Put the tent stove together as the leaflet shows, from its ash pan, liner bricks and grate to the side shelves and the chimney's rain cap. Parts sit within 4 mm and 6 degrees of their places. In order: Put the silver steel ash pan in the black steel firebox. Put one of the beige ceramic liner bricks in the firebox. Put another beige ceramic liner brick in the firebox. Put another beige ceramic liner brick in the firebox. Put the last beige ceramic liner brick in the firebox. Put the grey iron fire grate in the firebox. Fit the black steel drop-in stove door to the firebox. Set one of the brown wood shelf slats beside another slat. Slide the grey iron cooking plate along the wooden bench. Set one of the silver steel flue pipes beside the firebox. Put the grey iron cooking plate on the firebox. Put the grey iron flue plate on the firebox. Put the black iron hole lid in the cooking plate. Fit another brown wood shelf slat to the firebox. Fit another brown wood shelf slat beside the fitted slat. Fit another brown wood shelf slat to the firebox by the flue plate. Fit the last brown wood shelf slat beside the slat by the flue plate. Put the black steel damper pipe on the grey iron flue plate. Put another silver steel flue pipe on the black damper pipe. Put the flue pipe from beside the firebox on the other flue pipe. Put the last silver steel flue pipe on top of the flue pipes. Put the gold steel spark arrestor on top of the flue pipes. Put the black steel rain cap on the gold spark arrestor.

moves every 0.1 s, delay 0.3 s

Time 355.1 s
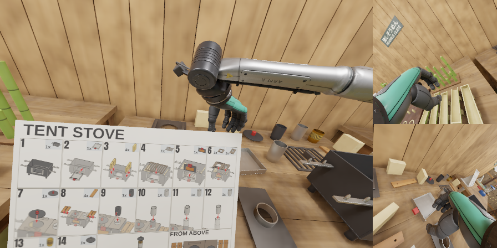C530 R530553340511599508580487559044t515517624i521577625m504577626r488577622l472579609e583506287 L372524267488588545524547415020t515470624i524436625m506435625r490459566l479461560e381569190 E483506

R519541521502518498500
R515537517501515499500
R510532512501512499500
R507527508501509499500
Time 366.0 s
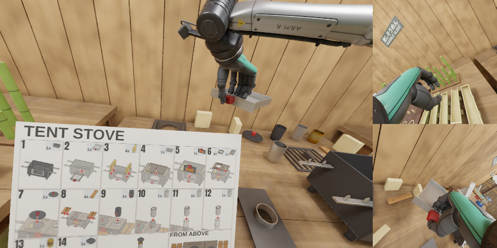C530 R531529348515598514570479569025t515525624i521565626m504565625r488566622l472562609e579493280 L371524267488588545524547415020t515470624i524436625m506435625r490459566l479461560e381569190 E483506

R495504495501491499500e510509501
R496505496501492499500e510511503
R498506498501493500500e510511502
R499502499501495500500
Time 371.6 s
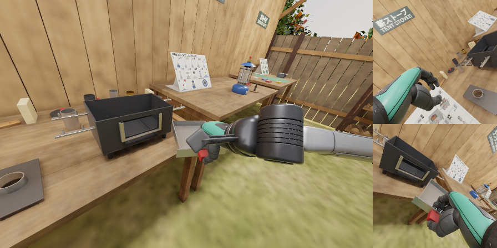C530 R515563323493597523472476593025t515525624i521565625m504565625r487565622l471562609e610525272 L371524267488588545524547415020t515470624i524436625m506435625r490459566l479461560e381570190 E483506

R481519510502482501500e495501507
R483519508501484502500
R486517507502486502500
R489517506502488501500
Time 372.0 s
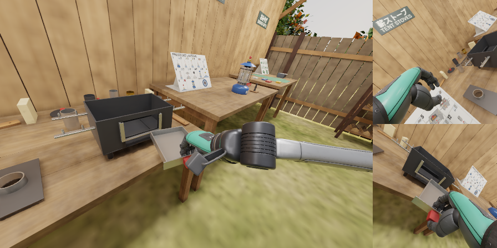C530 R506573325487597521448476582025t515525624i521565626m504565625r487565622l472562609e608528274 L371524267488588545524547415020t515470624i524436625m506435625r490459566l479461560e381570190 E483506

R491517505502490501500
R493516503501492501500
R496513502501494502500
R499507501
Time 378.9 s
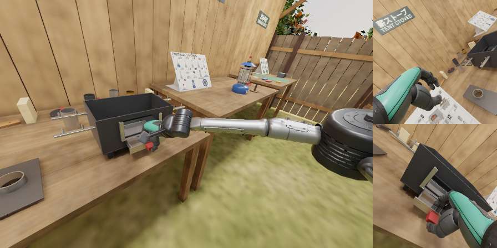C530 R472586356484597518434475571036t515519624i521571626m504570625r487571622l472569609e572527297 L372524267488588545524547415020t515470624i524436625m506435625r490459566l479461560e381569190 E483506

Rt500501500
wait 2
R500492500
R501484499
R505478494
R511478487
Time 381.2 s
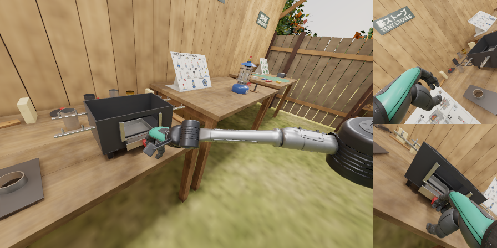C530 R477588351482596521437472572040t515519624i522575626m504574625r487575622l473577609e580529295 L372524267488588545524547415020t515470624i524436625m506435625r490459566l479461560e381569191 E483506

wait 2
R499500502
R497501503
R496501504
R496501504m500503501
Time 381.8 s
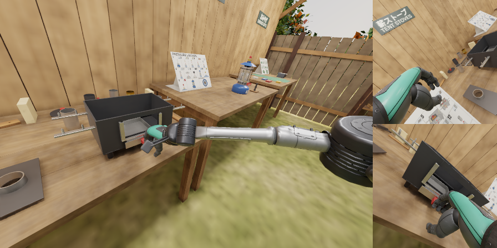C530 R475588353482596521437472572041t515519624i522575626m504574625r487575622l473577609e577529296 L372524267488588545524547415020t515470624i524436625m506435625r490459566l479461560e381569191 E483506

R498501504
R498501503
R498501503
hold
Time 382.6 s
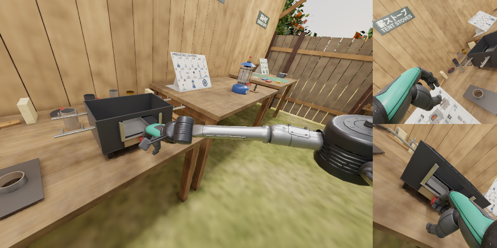C530 R473588355482596522437472572039t515519624i522575626m504571625r487575622l473577609e574529297 L371524267488588545524547415020t515470624i524436625m506435625r490459566l479461560e381569191 E483506

R503500497m499509502
R506497494m499509502
R508488492m499507501
R508477491m500499500e511485494
R506466492m501496499e510480493
R505460494m501495499e507478493
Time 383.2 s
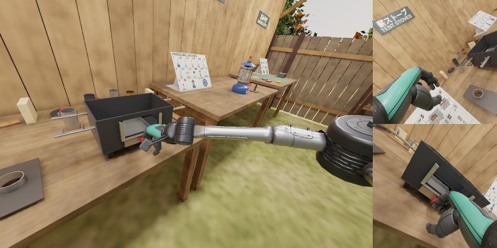C530 R474588354482596521437472572043t515519624i522575626m504578626r487575622l473577609e576529296 L372524267488588545524547415020t515470624i524436625m506435625r490459566l479461560e381569190 E483506

R502456497
R501455499
R500454501
R500456500
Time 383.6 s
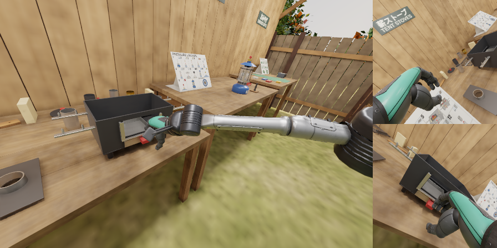C530 R477575351482596521437472572042t515519624i522575626m504576626r487575622l473577609e580522294 L372524267488588545524547415020t515470624i524436625m506435625r490459566l479461560e381569191 E483506

R500462500
R500469500
R500481500
hold
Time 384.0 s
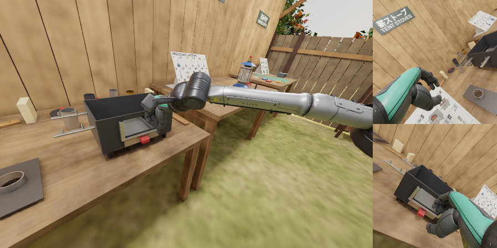C530 R477557350482596521437472572041t515519624i522575626m504575625r487575622l473577609e581515291 L372524267488588545524547415020t515470624i524436625m506435625r490459566l479461560e381569190 E483506

hold
R500500500501500500500
hold
hold
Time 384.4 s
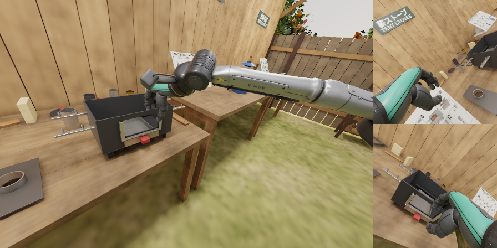C530 R477549350482596521436472572041t515519624i522575626m504575625r487575622l473577609e580512291 L372524267488588545524547415020t515470624i524436625m506435625r490459566l479461560e381569191 E483506

hold
R499500499499500501500
R496499496496501503500
R492499492493502507500e499499500
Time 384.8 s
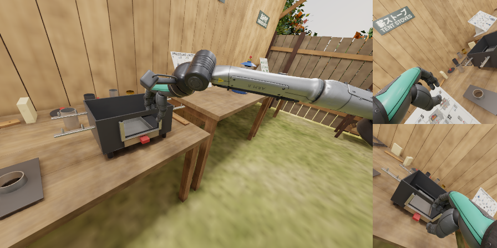C530 R477549350482596522436472572041t515519624i522575626m504575625r487575622l473577609e580512291 L372524267488588545524547415020t515470624i524436625m506435625r490459566l479461560e381569190 E483506

R486498488490503511500e498498500
R482496483486503515500e498498500
R478494480481504518500e498500501
R475491477476505521500e498503502
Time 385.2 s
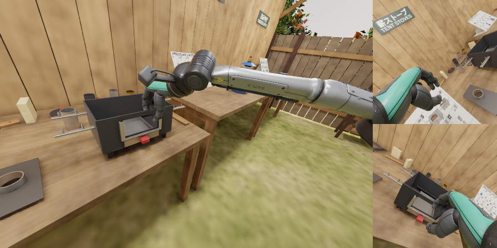C530 R474549348476596515440473575041t515519624i522575626m504575625r487575622l473577609e580512291 L372524267488588545524547415020t515470624i524436625m506435625r490459566l479461560e381569190 E483506

R472486474472507524500e497503502
R471483472467508526500e497505503
R471477472462509528500e498505502
R472470473457510530500e497504503
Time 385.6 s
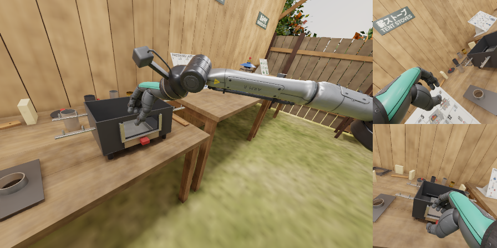C530 R464546339451587491451481585041t515519624i522575626m504575625r487575622l473577609e579513292 L371525267488588545524547415020t515470624i524436625m506435625r490459566l479461560e381570191 E483506

R474466476453511530500e497504504
R476462481448512530500e497505503
R480460487444512530500e497505503
R485458494440511530500e497506503
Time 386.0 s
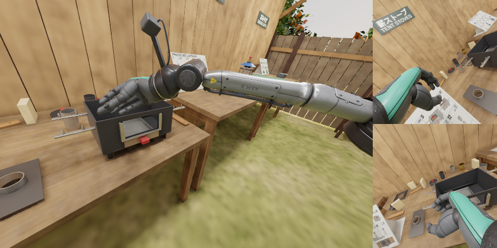C530 R451534326420546462465515592041t515519624i522575626m504575625r487575622l473577609e578515293 L371524267488588545524547415020t515470624i524436625m506435625r490459566l479461560e381570191 E483506

R490459502436511530500
R494463510432510530500
R498469518429510530500
R502475527426509531500
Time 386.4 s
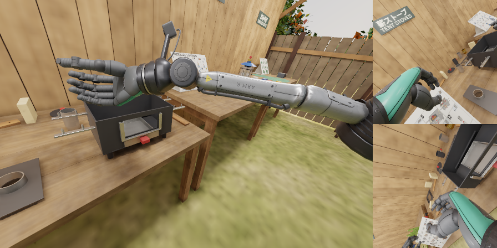C530 R442515322408476468460566564041t515519624i522575626m504575625r487575622l473577609e576516294 L371524267488588545524547415020t515470624i524436625m506435625r490459566l479461560e381570191 E483506

R506482533425510532500
R509492538426511533500
R512501539429512533500
R514511539433513531500e491506504
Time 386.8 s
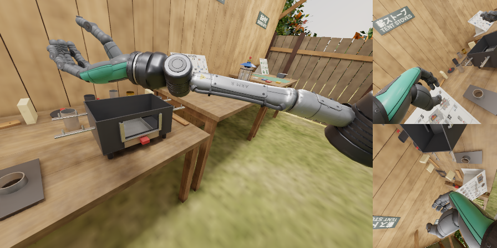C530 R443501333430436531431572493041t515519624i522575626m504575625r487575622l473577609e574518295 L371525267488588545524547415020t515470624i524436625m506435625r490459566l479461560e382570191 E483506

R515518537438515529500e492504503
R515524531442517526500e490502503
R515530524445518524500e490503503
R515534516449519520500
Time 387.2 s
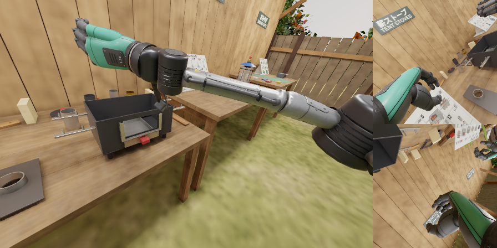C530 R449503352464475590407507465041t515519624i522575626m504575625r487575622l473577609e571521296 L372524267488588545524547415020t515470624i524436625m506435625r490459566l479461560e381569190 E483506

R513535508452518517500
R510535499455517514500
R509534492458516511500e492500501
R507531486461515509500
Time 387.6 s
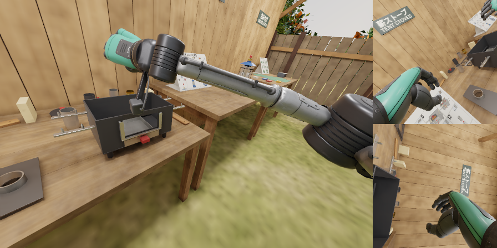C530 R456518361486540591408462503041t515519624i522575626m504575625r487575622l473577609e567522297 L372524267488588545524547415020t515470624i524436625m506435625r490459566l479461560e381569190 E483506

R506527483465513507500
R504525479468511505500
R503520479472510503500e494500501
R503515480476508501500e495498500
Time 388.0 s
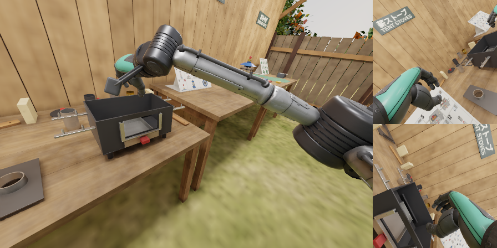C530 R460534356492583556420462546041t515519624i522575626m504575625r487575622l473577609e564523299 L371524267488588545524547415020t515470624i524436625m506435625r490459566l479461560e381569191 E483506

R503510482480506501500e494499501
R502506485485505501500e497499500
R501506488489504500500e496502501
R500503493493502500500e498500500
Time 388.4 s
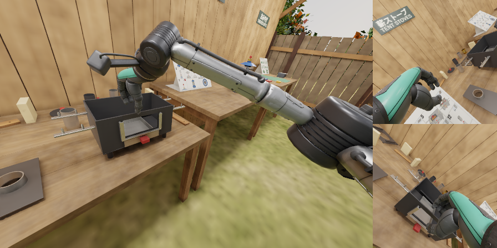C530 R461543347493597522428480567041t515519624i522575626m504575625r487575622l473577609e561524299 L372524267488588545524547415020t515470624i524436625m506435625r490459566l479461560e381569191 E483506

R500502496
hold
hold
hold
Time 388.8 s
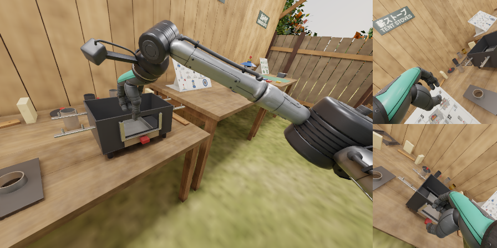C530 R461545342493599508431490572041t515519624i522575626m504575625r487575622l473577609e560524299 L372524267488588545524547415020t515470624i524436625m506435625r490459566l479461560e381569191 E483506

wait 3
R500499500500501499500
hold
R500499500500500500500
hold
hold
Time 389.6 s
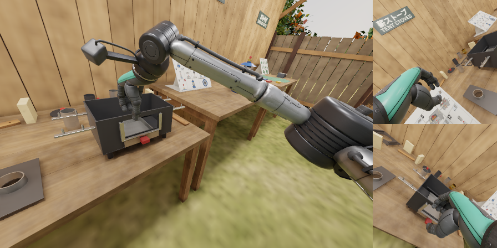C530 R461545342493599508432490572041t515519624i522575626m504575625r487575622l473577609e560524299 L371524267488588545524547415020t515470624i524436625m506435625r490459566l479461560e381569191 E483506

hold
B502501503
B506504507
B511508513
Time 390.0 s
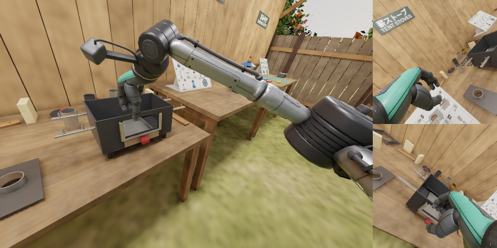C530 R461545342493599508432490572041t515519624i522575626m504575625r487575622l473577609e560524299 L371524267488588545524547415020t515470624i524436625m506435625r490459566l479461560e381569191 E483506

B516512518
B520515523
B524518528
R500500500 B527520533
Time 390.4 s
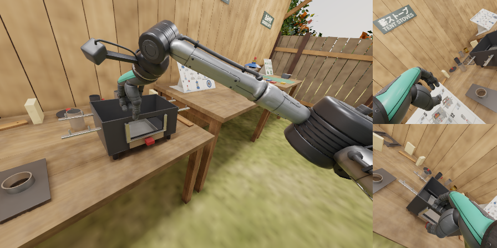C530 R461545342493599508432490572041t515519624i522575626m504575625r487575622l473577609e561524298 L371524267488588545523547415020t515470624i524436625m506435625r490459566l479461560e382569191 E483506

B531523536
B533525539
B535527542
B537528544
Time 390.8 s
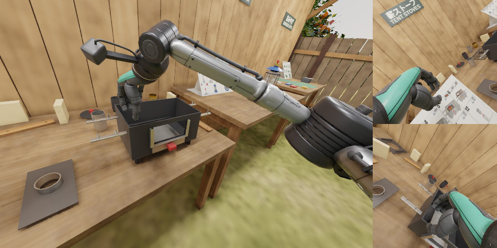C530 R461545342493599508432490572041t515519624i522575626m504575625r487575622l473577609e563524297 L371524267488588545524547415020t515470624i524436625m506435625r490459566l479461560e383569191 E483506

B538529545
B538529546
B538529545
B537528544
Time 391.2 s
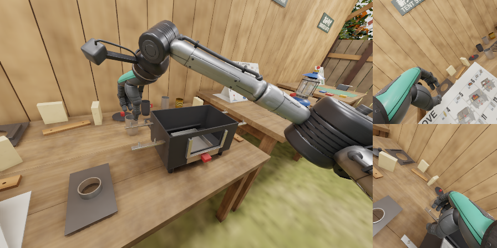C530 R461545342493599508432490572041t515519624i522575626m504575625r487575622l473577609e564524297 L371524267488588545524547415020t515470624i524436625m506435625r490459566l479461560e383569191 E483506

B536527543
B534526541
B532524538
B529521534
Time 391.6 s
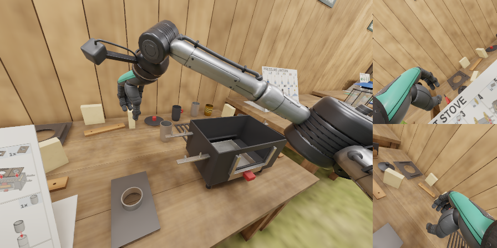C530 R461545342493600507432490572041t515519624i522575626m504575625r487575622l473577609e564524296 L372524267488588545524547415020t515470624i524436625m506435625r490459566l479461560e383569191 E483506

B525518530
B521516525
B517513520
B513510515
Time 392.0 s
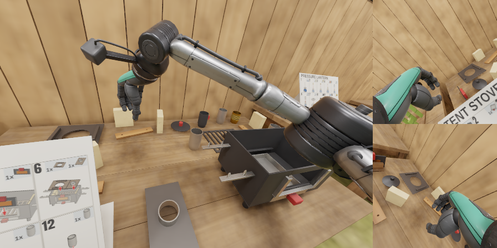C530 R461545342494600507431490572041t515519624i522575626m504575625r487575622l473577609e563524297 L372524267488588545524547415020t515470624i524436625m506435625r490459566l479461560e383569191 E483506

B509506510
hold
hold
hold
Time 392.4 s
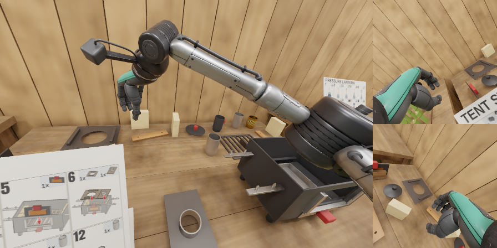C530 R461545342494600507431490572041t515519624i522575626m504575625r487575622l473577609e561524298 L372524267488588545524547415020t515470624i524436625m506435625r490459566l479461560e382569191 E483506

hold
hold
hold
hold
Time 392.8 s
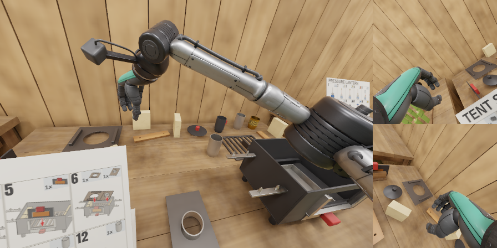C530 R461545342493599508432490572041t515519624i522575626m504575625r487575622l473577609e560524299 L371524267488588545524547415020t515470624i524436625m506435625r490459566l479461560e381569191 E483506

hold
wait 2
R490506495498499498500
R479514489495499495500
R468522483492498492500
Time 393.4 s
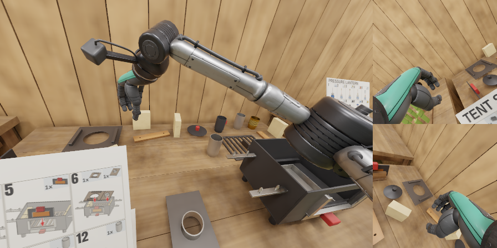C530 R461545342493599508432490572041t515519624i522575626m504575625r487575622l473577609e560524299 L371524267488588545524547415020t515470624i524436625m506435625r490459566l479461560e381569191 E483506

R464525482492498492500
R464527482492497492500
R468528483492497492500
R475528487494498494500e468505494
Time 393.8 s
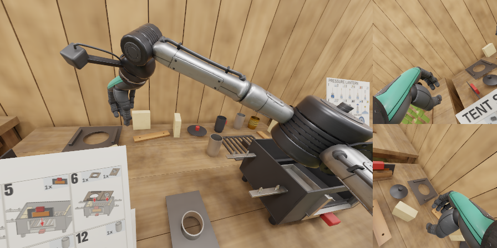C530 R454550338499600501430499572041t515519624i522575626m504575625r487575622l473577609e551525299 L372524267488588545524547415020t515470624i524436625m506435625r490459566l479461560e381569191 E483506

R483526491496499496500
R492516496498500498500
hold
hold
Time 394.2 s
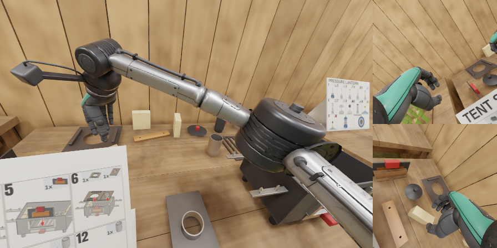C530 R441562331511599490428515568041t515519624i522575626m504575625r487575622l473577609e535527297 L372524267488588545524547415020t515470624i524436625m506435625r490459566l479461560e381569191 E483506

R500499499
hold
Rt500497501i500504501m500501501r500498499
Rt499488501i501514501m500509501r501486494l501494500
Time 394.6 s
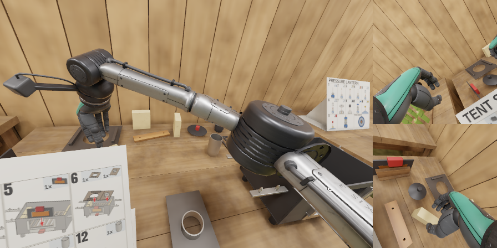C530 R439566330513598488428518568041t515519624i522575626m504575625r487575622l473577609e532528297 L372524267488588545524547415020t515470624i524436625m506435625r490459566l479461560e381569191 E483506

Rt500477500i502524500m501521501r502470476l504474491
Rt500474498i502524498m502527499r502468457l506465473
Rt500481497i501514498m502522498r503482455l505472457
Rt500490498i500507498r502495471l502489462
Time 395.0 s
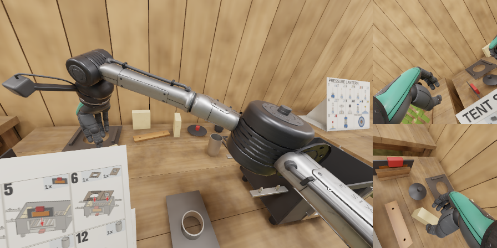C530 R439566330512598488428517568049t515515625i522580627m504577626r488571620l473575609e532528297 L372524267488588545524547415020t515470624i524436625m506435625r490459566l479461560e381569191 E483506

Ri500503499r500500488l501498482
Rm500501500r500501496
Rr499500498l500500497
Rt500503501i500495501m500496500l500501497
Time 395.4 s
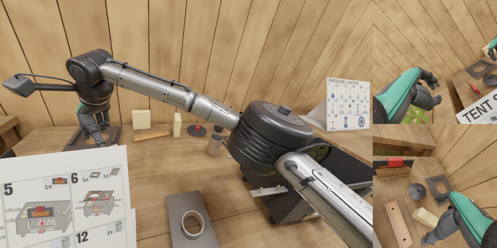C530 R439566330512598488428517568096t515489623i524604625m506605625r490540570l479538567e532528297 L372524267488588545524547415020t515470624i524436625m506435625r490459566l479461560e381569191 E483506

R501502500t500508501i500489501m500490500
R501505500t500511501i500486500m500487500
R501507500t500512501i500488500m500487501
R500506500t500512500i500489500m500487500
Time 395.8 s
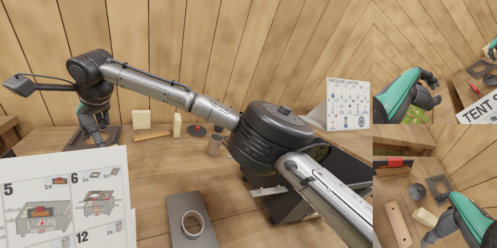C530 R439566330512598488428517568096t515489623i523602625m506604625r490540566l479539560e532528297 L372524267488588545524547415020t515470624i524436625m506435625r490459566l479461560e381569191 E483506

R500506500t500512500i500487500m500488500
R501506500t500511500m500488500
R501507500t500510500i500495500m500495500
R501508500t500503500i500498500m500496500
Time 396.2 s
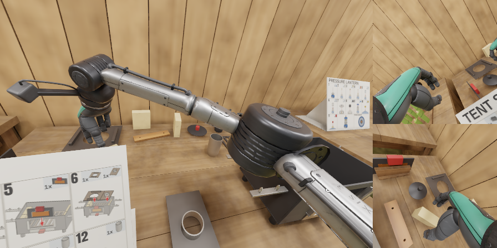C530 R439569330512598488428517568067t515505625i523585625m506587625r490540566l479539560e532529297 L372524267488588545524547415020t515470624i524436625m506435625r490459566l479461560e381569191 E483506

R500514500t500503500
R500521500i500498500m500498500
R500521500t501511499i500494500m500494499r500501498l500500498
R500515500t500502500i500499500m500499500r501500500l500500499
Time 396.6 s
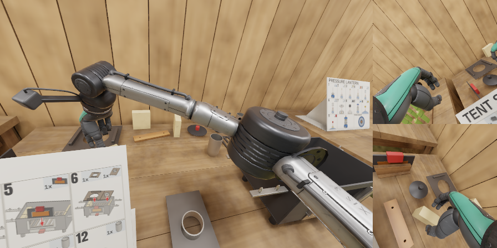C530 R440572330512598488428517568049t515514625i523578625m506578625r490540566l479539560e533531297 L372524267488588545524547415020t515470624i524436625m506435625r490459566l479461560e381569191 E483506

R500507499t500499500i500502500m500501500r500500501l501500500
Rr500500501l500500501
Rl500500501
Rm500501500
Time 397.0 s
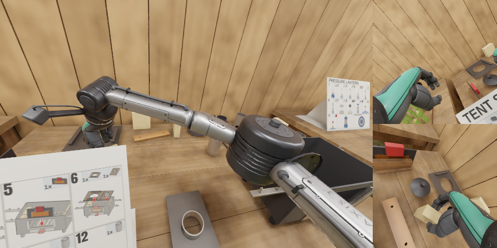C530 R440580330512598488428517568040t515520624i523574625m506575625r490540565l478539559e533535297 L372524267488588545524547415020t515470624i524436625m506435625r490459566l479461560e381569190 E483506

Rt500504500i500497500m500497500
Rt500506500i500495500m500495500
hold
Rt500505500i500495500m500495500
Rt500504500i500495500m500495500
Rt500504500i500495500m500495500
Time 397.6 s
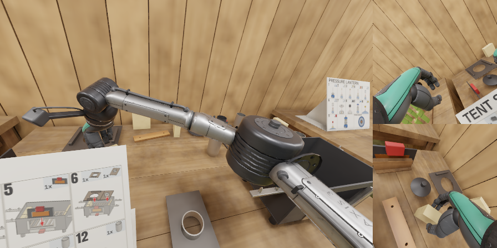C530 R440580330512598488428517568040t515520625i523574625m506574625r490540566l478539560e533535298 L372524267488588545524547415020t515470624i524436625m506435625r490459566l479461560e381569191 E483506

Rt500505500i500495500m500495500
Rt500506498i500497499m500498499
Rt502521493i499491497m500491496r500500498l501500498
Rt503534486i498484494m499485493r500500497
